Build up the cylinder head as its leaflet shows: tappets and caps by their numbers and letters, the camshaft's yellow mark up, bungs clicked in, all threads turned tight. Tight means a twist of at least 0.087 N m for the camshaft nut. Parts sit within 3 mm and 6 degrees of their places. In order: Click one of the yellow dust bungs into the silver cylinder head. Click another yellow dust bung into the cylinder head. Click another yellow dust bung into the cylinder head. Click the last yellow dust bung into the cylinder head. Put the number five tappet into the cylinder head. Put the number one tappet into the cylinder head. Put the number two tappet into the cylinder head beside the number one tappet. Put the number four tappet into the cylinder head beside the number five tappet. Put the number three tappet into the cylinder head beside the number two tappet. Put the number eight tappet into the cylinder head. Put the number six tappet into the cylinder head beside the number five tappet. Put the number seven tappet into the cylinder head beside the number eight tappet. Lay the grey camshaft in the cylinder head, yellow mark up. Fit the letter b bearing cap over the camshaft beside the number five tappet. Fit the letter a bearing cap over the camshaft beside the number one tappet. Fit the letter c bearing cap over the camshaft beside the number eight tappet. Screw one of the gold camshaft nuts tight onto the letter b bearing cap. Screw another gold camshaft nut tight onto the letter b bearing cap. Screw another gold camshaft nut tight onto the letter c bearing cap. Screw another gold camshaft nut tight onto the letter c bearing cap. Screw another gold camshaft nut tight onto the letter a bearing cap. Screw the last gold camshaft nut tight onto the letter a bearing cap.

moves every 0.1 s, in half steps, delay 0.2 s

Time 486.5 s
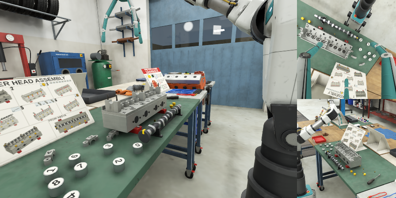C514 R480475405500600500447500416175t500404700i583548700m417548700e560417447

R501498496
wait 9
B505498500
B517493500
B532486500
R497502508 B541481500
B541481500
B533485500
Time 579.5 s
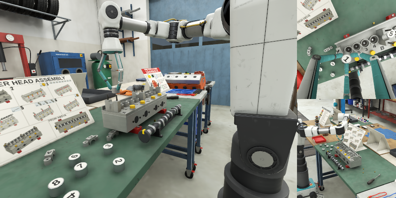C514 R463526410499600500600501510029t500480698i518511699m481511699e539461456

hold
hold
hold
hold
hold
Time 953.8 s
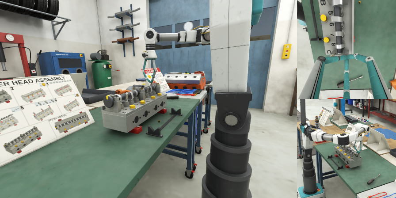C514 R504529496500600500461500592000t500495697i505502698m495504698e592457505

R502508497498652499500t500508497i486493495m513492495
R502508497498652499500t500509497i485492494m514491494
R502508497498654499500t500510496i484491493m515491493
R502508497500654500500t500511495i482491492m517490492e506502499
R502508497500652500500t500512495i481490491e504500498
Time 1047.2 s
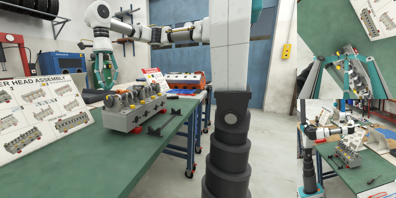C514 R454524407500600500499500600005t500491699i508505699m492505699e514463471

hold
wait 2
R502502497
R502508497
R501512498
R499512497
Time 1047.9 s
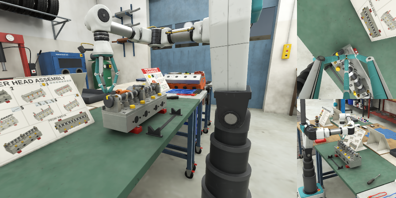C514 R454527407500600500499500600005t500491699i508505699m492505699e514464471

R499512497
R499512497
R501510496
R499498497
hold
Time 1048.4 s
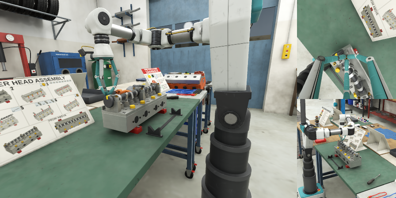C514 R454530407500600500499500600005t500491699i507505699m492505699e514466472

hold
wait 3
R501498496500508500500
R502500497500544500500t500513496i482489492m519488492
R502500497500586500500t500517494i477486489m524485489
R501498498500618500500t500517493i476486488m523483488
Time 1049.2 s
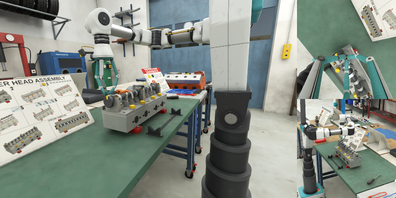C514 R454530407500600500500500600005t500491699i507505699m492505699e514466472

R501494498500630500500i474488488m520481489
R499494497501634498500i473491488m516479490
R499494497500634500500t500518493i472492488m514478490
R501498498500634500500
R503502495500634500500i477493490m518483489
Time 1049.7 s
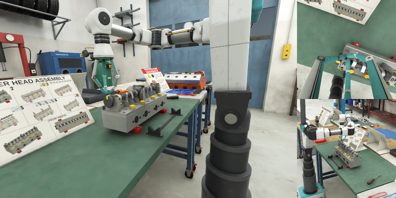C514 R454529407500600500570500571004t500492698i509500699m498508698e514466472

R502502494500634500500
R501502496501634498500
R501502496501632498500
R503502495499632497500m509487494
R505502496500632500500i478497491m508487494
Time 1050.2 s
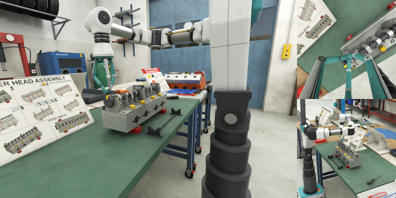C514 R453529407499600500598501480000t500497696i506494697m507505694e514466471

R505502496500630500500t500492503i496508502m490497505
R505502496500594500500t500499501i491505499m495495502
Rt500506498i482500494m504489497
Rt500514494i474495488m512486491
Ri474496489
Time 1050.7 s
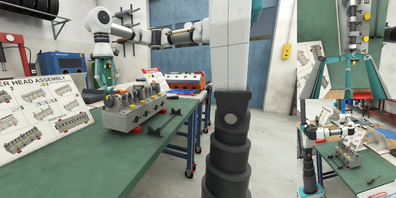C514 R454528407500600500542500409002t500495697i508494699m506504696e514466471

Rt500493503i495508502m491498504
R501498496500500500500t500498501i491506499m496495502
Rt500505498i482501494m505490497
Rt500514494i472495488m515484491
Rt500513495i473496489m513485491
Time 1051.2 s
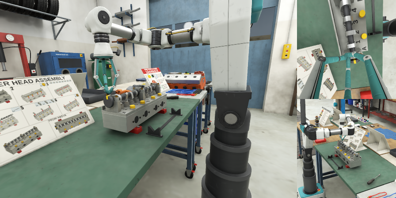C514 R454528407500600500535500406002t500495697i509494699m506503696e514466471

Rt500511496i475497490m511486492
R502500497500512500500t500507498i480501494m504490496
R503500495500548500500t500498501i491507499m494496501
R506502494500588500500i492507499m493496501
R506502494501618498500i491506499m495495501
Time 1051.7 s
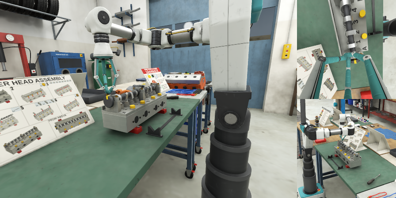C514 R453529407500600500534500406003t500497697i508492698m509502696e514466471

R503504495501618498500t500506498i482501494m505490496
R501504496501582498500t500513495i473496489m514485491
R501502496500540500500t500514495i472496489m514485491
R502502497t500513495i473497489
Ri473497489
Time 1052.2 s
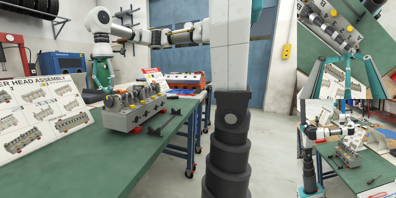C514 R454529407500600501465501406002t500496697i508492698m508502696e514466471

hold
R501498496
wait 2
Rm510486492
Ri474497489
Rm509486492
Ri475497489m509487492
hold
Ri476495489m509489492
Rt500507497i482498492m503492495
R501500496t500497500i496506498m489501501
R500496493t500488503i508513502m476508505
R501490496t500486504i510514503m475509506
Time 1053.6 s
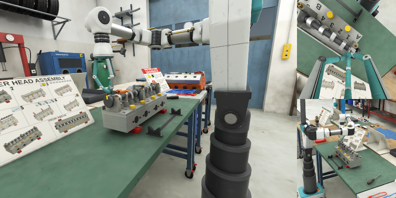C514 R454529407500600500460500408004t500498696i507490697m511502694e514466471

R501484496m480506505
R501480498t500496501i503506501m490502502
R501482498m497499500
Ri498503500m500499500
hold
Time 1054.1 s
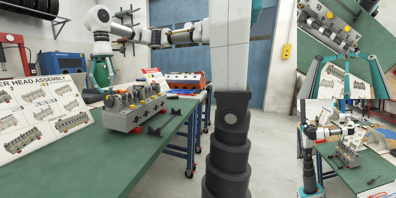C514 R454527407500600500460500408022t500484700i517505700m485510699e514465471

hold
R499504497t500502500i498499500
R499508497498492499500t500506500i495497500m504498500
R499508497498450499500i495498500
R499504497500404500500i496498500m504497500
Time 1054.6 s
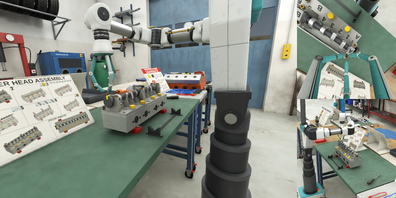C514 R454526407500600500460500408020t500485700i514507700m484509699e514465471

R499500497500368500500m500499500
R501498496500354500500t500505498i493497497m505497498
R501498498500350500500t500500499i499500500m503499500
R501498498500350500500t500499500
R501498498500350500500m500500501
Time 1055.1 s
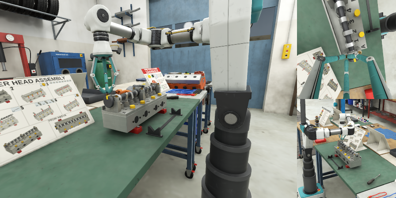C514 R454527407501600500536499407005t500492699i506504698m490505698e514465471

R501498496500352500500
R501498496499350502500
R502498497499350502500
R501498498499350502500
R501498498502352501500
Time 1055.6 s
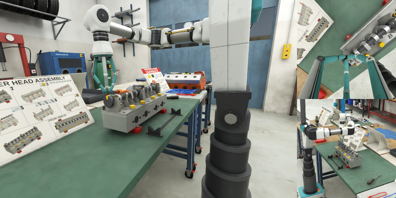C514 R454527407501600500600499490008t500489699i508505700m491505699e513465471

R499498497502352501500
R501498496502350501500
R502498497500350500500
R502498497500350500500
R501498498500350500500
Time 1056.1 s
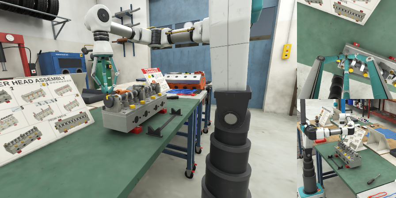C514 R454527407500600500553500585008t500489699i508505700m491505699e514465471

R499498497500350500500
R499498497500350500500
R501498498500350500500
R502498497500350500500
R502500497500352500500
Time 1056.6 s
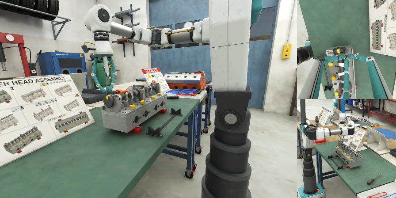C514 R454527407500600500448500585008t500489699i508505700m491505699e514465471

R501508496500352500500
R499516497500358500500
R499514497500400500500
R501508498502446501500
hold
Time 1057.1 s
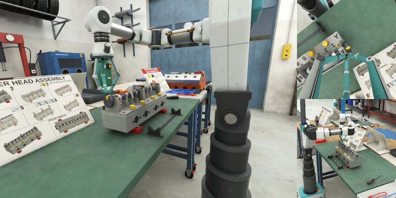C514 R454529407500600499400500494008t500490699i508505700m491505699e514466472

hold
Rt500499501
Rt500501501i497498500
R498506499t500503501i495497500
R498508499t500504501i499499500
R498510499t500502499i495497498m504498499
R498510499500510500500t500506497i489493495m510495496
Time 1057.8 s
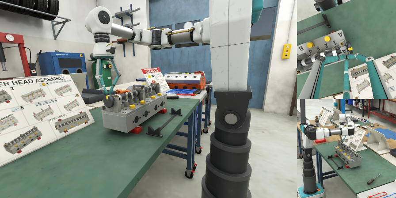C514 R454529407500600500402500480006t500491699i508505700m491505700e514466472

R498510499500550500500
R498508499500598500500m508495497
R501508498500634500500
R501510498501648498500
R503510499501652498500
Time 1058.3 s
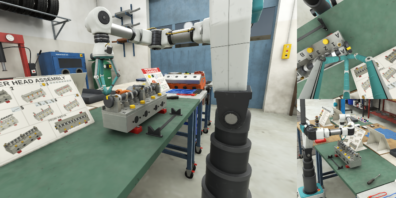C514 R454529407500600499400500503000t500495697i507503699m494503697e514466471

R503508499501652498500
R503508499500652500500
R503508499500652500500
R502508497500652500500
R502508497500654500500
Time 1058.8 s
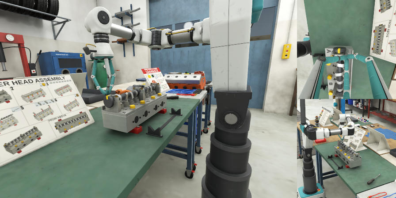C514 R453529407500600500456500590000t500495697i507503699m494503698e514466471

R502508497501654498500
R502508497501652498500
R502508497500652500500
R502508497500652500500
R501508496500652500500
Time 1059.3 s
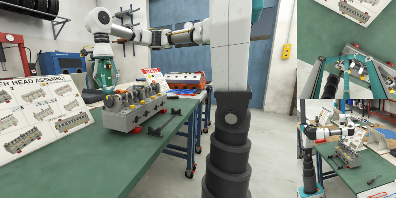C514 R454529407500600500561500579000t500495697i507503699m494503698e514467471

R501508496500652500500
R501508496500652500500
R501508496500654500500
R499508497498654499500
R499508497498652499500
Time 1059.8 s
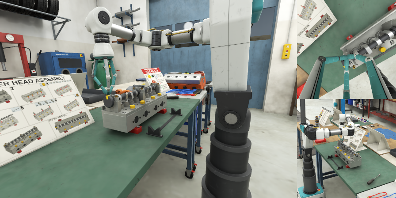C514 R454529407500600500598500481000t500495697i507503699m494503698e514468471

R499508497501652498500
R499508497501652498500
R499508497501652498500i491497496
R498508499500644500500
R498508499500604500500
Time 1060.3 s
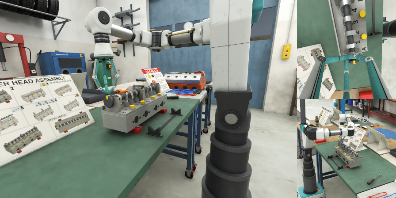C514 R454529407500600500527500404000t500495697i506503699m494503698e513468471

Ri492495497
Rt500504499i490495497m507496498
Rt500505498i489494496m508495497
R500508500500504500500t500507498i488493495m510494496
Rt500508497i486492494m511494495
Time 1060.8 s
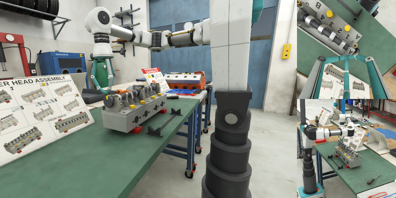C514 R454529406500600499461499408000t500495698i505503698m495503698e514469471

Rt500509497i485492494m512493495
R500506500m513493495
R500496500501500498500t500506498i490494496m509495496
R500486500503492499500t500500501i498499500m502499500
R501484498502450501500t500495502i504502501m497501501
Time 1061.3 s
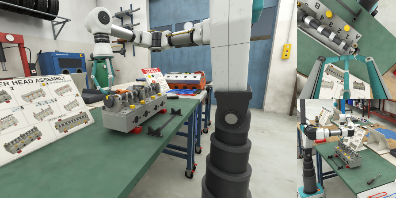C514 R454529407500600499460499408000t500495697i504503698m495503698e514469471

R502486497502404501500t500495502i504502501m496502502
R502492497500368500500
R499498497500356500500
R499498497500352500500
R502498497500350500500
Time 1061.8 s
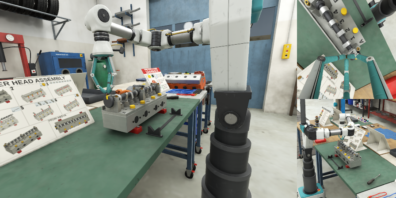C514 R454527407500600500504500400007t500490700i509505699m491505700e514468471

R502498497500350500500
R502500497500350500500
R499500497502350501500
R499498497502350501500
R501498496500350500500
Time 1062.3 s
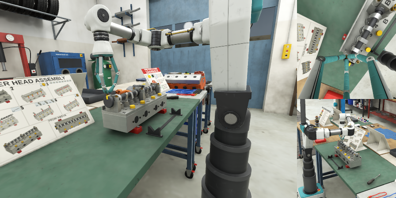C514 R454527407500600500591499459007t500490700i509505700m491505700e514467471

R502498497500352500500
R501498498500352500500
R501498498500350500500
R499498497500350500500
R501500496500350500500
